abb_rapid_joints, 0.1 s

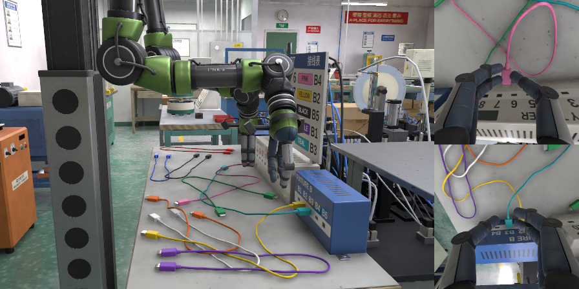R joints 5 -12 104 -40 -88 -95, 383 -321 133, 0 -1 -100, 0 100 -1, 24, tips 0 -21 145, 12 20 147, -12 20 147. L joints -42 1 84 -31 -100 -62, 378 12 82, 0 -10 -100, 24 97 -10, 10, tips 0 14 144, 12 -14 146, -12 -13 146. Torso joints 816. Base. Camera 145 -1083 383, 12 97 -22, 99 -12 0
T_ROB_R: MoveAbsJ [5.1,-12.1,103.9,-40.3,-87.8,-94.7], vmax, fine, tool0;
T_ROB_R: g_MoveTo 23.8;
T_ROB_R: Set_thumb [0.0,-20.8,145.3];
T_ROB_R: Set_index [11.5,20.1,146.8];
T_ROB_R: Set_middle [-11.5,20.1,146.8];
T_ROB_L: MoveAbsJ [-42.3,0.6,83.7,-31.0,-99.7,-62.2], vmax, fine, tool0;
T_ROB_L: g_MoveTo 10.4;
T_ROB_L: Set_thumb [0.0,13.8,143.5];
T_ROB_L: Set_index [11.5,-14.1,146.0];
T_ROB_L: Set_middle [-11.5,-13.2,146.1];
Set_torso [815.8];
Set_base [0.0,0.0,0.0];

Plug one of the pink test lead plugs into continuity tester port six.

T_ROB_R: MoveAbsJ [5.1,-12.2,104.0,-40.3,-87.8,-94.8], vmax, fine, tool0;
T_ROB_R: g_MoveTo 23.5;
T_ROB_R: Set_thumb [0.0,-21.1,145.3];
T_ROB_R: Set_index [11.5,20.0,146.8];
T_ROB_R: Set_middle [-11.5,20.0,146.8];
T_ROB_L: MoveAbsJ [-40.1,4.2,78.2,-28.3,-104.7,-53.1], vmax, fine, tool0;
T_ROB_L: g_MoveTo 0.0;
T_ROB_L: Set_thumb [0.0,-10.2,130.5];
T_ROB_L: Set_index [11.5,8.8,135.0];
T_ROB_L: Set_middle [-11.5,9.9,135.1];
